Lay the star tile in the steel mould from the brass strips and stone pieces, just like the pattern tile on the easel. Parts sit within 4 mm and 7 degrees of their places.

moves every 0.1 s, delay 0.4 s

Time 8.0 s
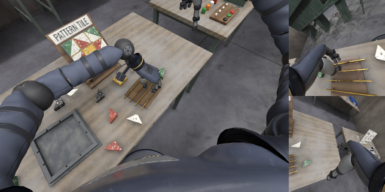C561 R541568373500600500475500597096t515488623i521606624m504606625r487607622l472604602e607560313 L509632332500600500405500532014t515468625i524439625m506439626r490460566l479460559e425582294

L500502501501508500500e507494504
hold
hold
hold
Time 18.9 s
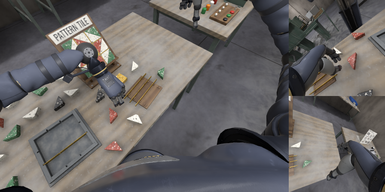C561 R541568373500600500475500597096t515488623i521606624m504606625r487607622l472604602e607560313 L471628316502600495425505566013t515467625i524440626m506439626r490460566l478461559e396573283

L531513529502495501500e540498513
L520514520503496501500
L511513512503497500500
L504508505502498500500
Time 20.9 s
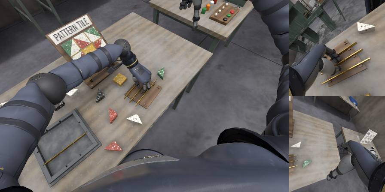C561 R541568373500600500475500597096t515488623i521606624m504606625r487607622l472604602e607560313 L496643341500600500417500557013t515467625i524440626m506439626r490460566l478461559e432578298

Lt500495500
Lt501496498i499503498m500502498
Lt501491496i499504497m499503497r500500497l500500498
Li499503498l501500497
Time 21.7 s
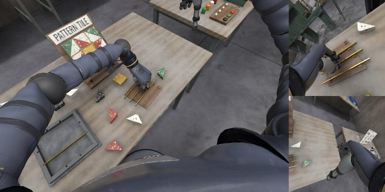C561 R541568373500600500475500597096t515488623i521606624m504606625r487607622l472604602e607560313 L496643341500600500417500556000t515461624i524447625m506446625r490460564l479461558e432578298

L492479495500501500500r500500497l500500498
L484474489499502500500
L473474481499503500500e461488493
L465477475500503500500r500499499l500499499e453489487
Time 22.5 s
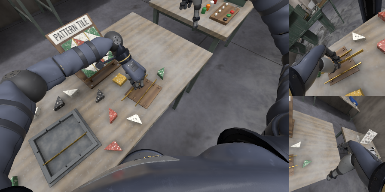C561 R541568373500600500475500597096t515488623i521606624m504606625r487607622l472604602e607560313 L486629333500600500420499559000t515461625i524447626m507446626r490459558l479460553e415572295

L456497469499503500500e461497469
L456498469499503500500e464496467
L456500468499503500500e466493465
L456501469499503500500
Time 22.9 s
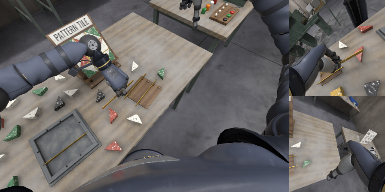C561 R541568373500600500475500597096t515488623i521606624m504606625r487607622l472604602e607561313 L467626320500600501422499563000t515461625i524447626m506447625r490458558l478459552e395571283

L457501469499503500500
L457502469499503500500
L457504469499503500500
L457505469499503500500
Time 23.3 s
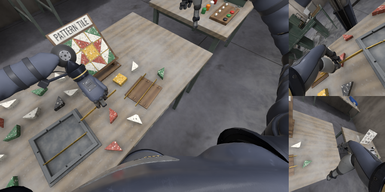C561 R541568373500600500475500597096t515488623i521606624m504606625r487607622l472604602e607561313 L448625306500600501425500566000t515461625i524447626m506447625r490458557l478459552e380568268

L457507470500503501500
L459510471500503501500m500504499e486488462
L464514474e491490470
L471517479499502500500e494494477
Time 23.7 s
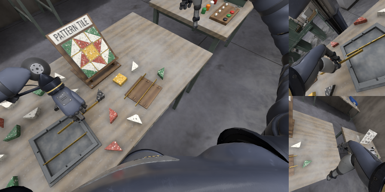C561 R541568373500600500475500597096t515488623i521606624m504606625r487607622l472604602e607561313 L429627292501600500428500569000t515461625i524447626m506447625r490458557l478459552e370565249

L480517486499503500500
L489514493500503500500
L496508497
hold
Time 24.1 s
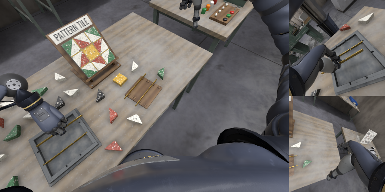C561 R541568373500600500475500597096t515488623i521606624m504606625r487607622l472604602e607561314 L413633281500600500430500572000t515461625i524447626m507447626r490458557l478459552e366561235

hold
hold
hold
L500505501498499497500
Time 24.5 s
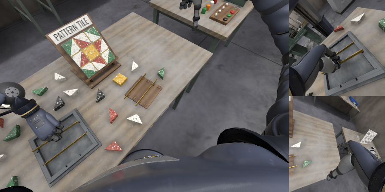C561 R541568373500600500475500597096t515488623i521606624m504606625r487607622l472604602e607560314 L410637279500600500432500574000t515461625i524447626m507447626r490458557l478459552e365561234

L499509501497497494500
L499506501498498495500
hold
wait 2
L500501500499500500500
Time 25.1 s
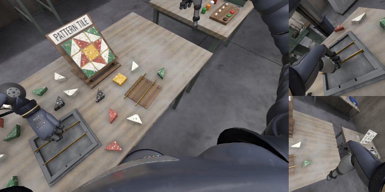C561 R541568373500600500475500597096t515488623i521606624m504606625r487607622l472604602e607560313 L410639279506600497431506572000t515461625i524447626m507447626r490458557l478459552e366563234

hold
L500502500499500499500
L500502500
L500503499
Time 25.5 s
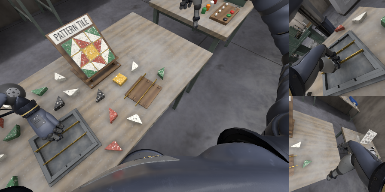C561 R541568373500600500475500597096t515488623i521606624m504606625r487607622l472604602e607560314 L410639279507600497431507572000t515461625i524447626m507447626r490458557l478459552e366563235

L500503500
L500504500
L500504500
hold
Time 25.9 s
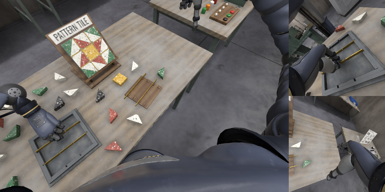C561 R541568373500600500475500597096t515488623i521606624m504606625r487607622l472604602e607560313 L410640279508600496431508572000t515461625i524447626m507447626r490458557l478459552e366563235

hold
hold
L501501500
L501503500
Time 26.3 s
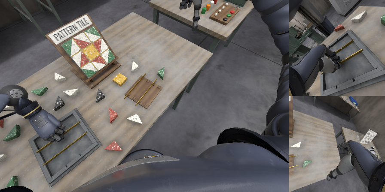C561 R541568373500600500475500597096t515488623i521606624m504606625r487607622l472604602e607560313 L410642279508600496431508572000t515461625i524447626m507447626r490458557l478459552e366564236

L500503500t502492498i499505498m499505497
L500502500t501494498i499504498m499504498
Lt500498499i500501499m500501499
Lt500501500i500499501m501499501
Lt500502500i500497500m500497500
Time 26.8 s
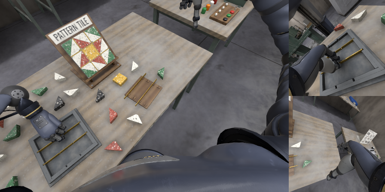C561 R541568373500600500475500597096t515488623i521606624m504606625r487607622l472604602e607560314 L410643279508600496431508572000t515461625i524447626m507447626r490458557l478459552e366564236

Lt500503500i500497500m500496500
Lt500504500i500494500m500496500
Lt500506500i501491500m500495500r500500503l500501502
Li500493498m500497499r500501504l501502503
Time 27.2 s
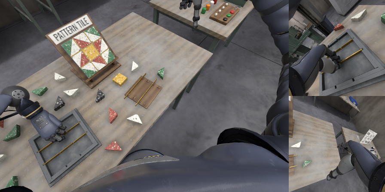C561 R541568373500600500475500597096t515488623i521606624m504606625r487607622l472604602e607560314 L410643279508600496431508572002t515462625i525445627m507445626r490458557l478459552e367565236

Lt500505500i500497498l501501505
hold
Lr500500502l500500503
hold
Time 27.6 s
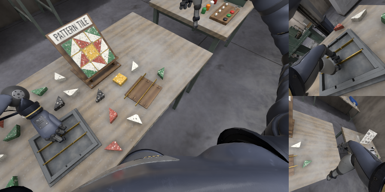C561 R541568373500600500475500597096t515488623i521606624m504606625r487607622l472604602e607560314 L410643279508600496431508572012t515467624i524441626m507440626r490459560l478460554e367565236

Lr500500502l500500502
Lr500500502
Lt501500500
L500499500r500500502
L500492500
L500485500500499500500t500498500r500501501
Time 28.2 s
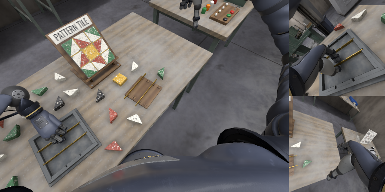C561 R541568373500600500475500597096t515488623i521606624m504606625r487607622l472604602e607560314 L410643279508600496431508572015t515469624i524440626m507440625r490459564l479461559e367565236

L500485501500495500500t500497500
L499487502500490501500
L498485506501486501500
L498483510501483501500
L498482512500482501500
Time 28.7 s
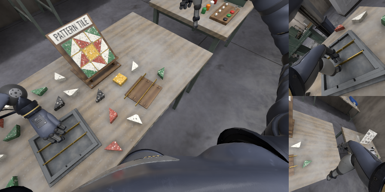C561 R541568373500600500475500597096t515488623i521606624m504606625r487607622l472604602e607560313 L410640279508600496431508572014t516469624i524440626m507440625r490459566l479461560e366563235

L498481514500482501500
L497481516500482500500
L496481517500482500500
L496481517500482501500
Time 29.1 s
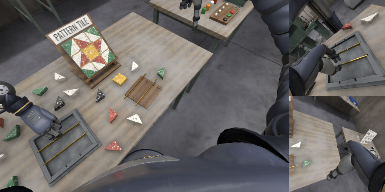C561 R541568373500600500475500597096t515488623i521606624m504606625r487607622l472604602e607560314 L410633282507600498418507556012t516466624i524440626m507440625r490460566l479461560e365560231

L497482518500482501500
L497483518500482501500
L497482518500482501500
L497482518500482501500
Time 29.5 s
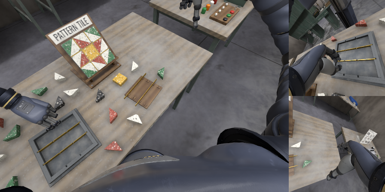C561 R541568373500600500475500597096t515488623i521606624m504606625r487607622l472604602e607560314 L408625288506600500405506532012t516466624i524440626m507440625r490460566l479461560e364557228

L497483518500482501500e499492498
L496483518500482501500
L497484518500482501500
L497485517500481501500
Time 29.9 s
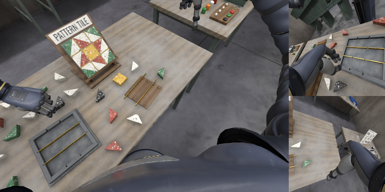C561 R541568373500600500475500597096t515488623i521606624m504606625r487607622l472604602e607560313 L407616297504600501400504501012t516466624i524440626m507440625r490460566l479461560e364554226

L497486515500481501500
L497488513500482501500
L498490511500482501500
L499492509500482501500
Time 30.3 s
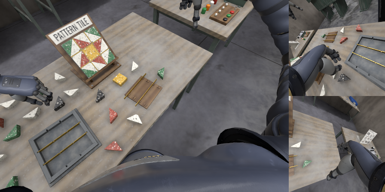C561 R541568373500600500475500597096t515488623i521606624m504606625r487607622l472604602e607560313 L405609306502600501404503473012t516466624i524440626m507440625r490460566l479461560e364552226

L499493507500482501500
L499495505499484500500
L499497503499488500500
L500499501500493500500
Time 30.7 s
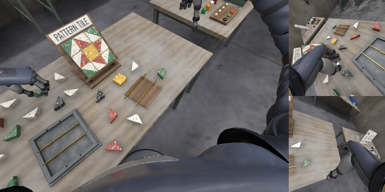C561 R541568373500600500475500597096t515488623i521606624m504606625r487607622l472604602e607560313 L404604311501600501415501447012t516466624i524440626m507440625r490460566l479461560e363551224

hold
hold
hold
B500500505
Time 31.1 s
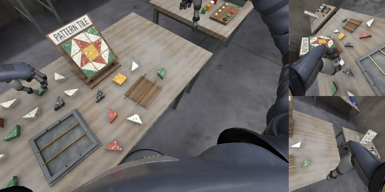C561 R541568373500600500475500597096t515488623i521606624m504606625r487607622l472604602e607560314 L403602313500600500427500431012t516466624i524440626m507440625r490460566l479461560e363550223

B500500519
R499500500 L499500499 B499500537
B499500551
R496499499 B499500555
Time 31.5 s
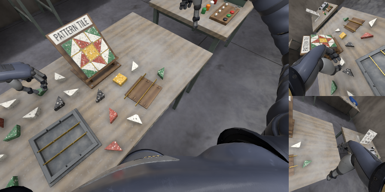C561 R541568373500600500475500597096t515488623i521606624m504606625r487607622l472604602e607560313 L403602313500600500429500430012t516466624i524440626m507440625r490460566l479461560e363550222

B500500550
R501500500 B500500536
B499500517
B494500512
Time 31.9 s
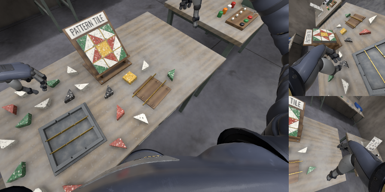C561 R541568373500600500475500597096t515488623i521606624m504606625r487607622l472604602e607561314 L403602313500600500429500430012t516466624i524440626m507440625r490460566l479461560e363550222

R503500499 B485500524
B475499542
B468498554
R497496495 B467498557
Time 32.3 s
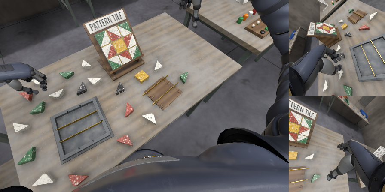C561 R541568373500600500475500597096t515488623i521606624m504606625r487607622l472604602e607560314 L403602313501600500429500430012t516466624i524440626m507440625r490460566l479461560e364550222

B471499549
B478499534
B489500517
R503503504 L502501505
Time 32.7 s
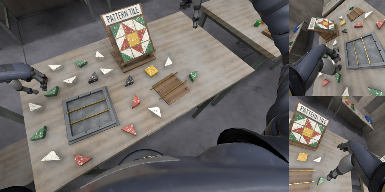C561 R541568373500600500475500597096t515488623i521606624m504606625r487607622l472604602e607561314 L403602313500600500429500430012t516466624i524440626m507440625r490460566l479461560e364550223

L500501504
hold
hold
hold
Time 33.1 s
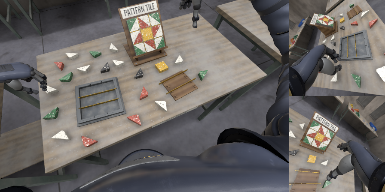C561 R541568373500600500475500597096t515488623i521606624m504606625r487607622l472604602e606561315 L403602313500600501429501430012t516466624i524440626m507440625r490460566l479461560e363550223

hold
hold
hold
hold
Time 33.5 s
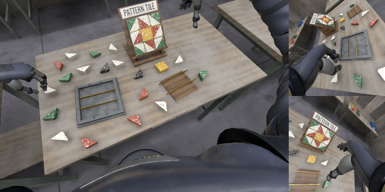C561 R541568373500600500475500597096t515488623i521606624m504606625r487607622l472604602e607560314 L403602313500600500429500430012t516466624i524440626m507440625r490460566l479461560e363550222

hold
hold
R497500499499500502500
R493502499498501505500
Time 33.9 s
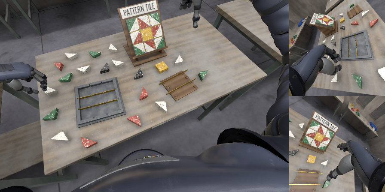C561 R541568373500600500475500597096t515488623i521606624m504606625r487607622l472604602e607560313 L403602313500600500429500430012t516466624i524440626m507440625r490460566l479461560e363550222

R490502498497501508500
R487502496496501511500e502502498
R483502494494502514500e502501498
R480501493492503517500e501503498
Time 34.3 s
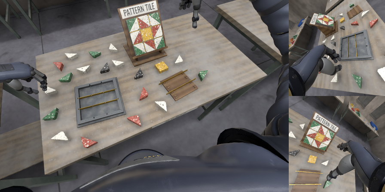C561 R539568373497600499476501597096t515488623i521606624m504606625r487607622l472604602e606561314 L403602313500600500429500430012t516466624i524440626m507440625r490460566l479461560e363550222

R477499492490504520500e502505497
R474497491488505523500e500506498
R473494489485506525500e501507497
R472490488482507527500e501507497
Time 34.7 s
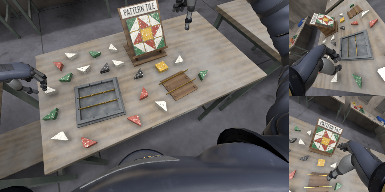C561 R533569371480598491477504597096t515488623i521606624m504606625r487607622l472604602e607562313 L403602313500600500429500430012t516466624i524440626m507440625r490460566l479461560e363550222

R473485489479508529500e502508496
R474480490476509531500e501509496
R477475491472510533500e502509495
R481471494468511535500e502510494
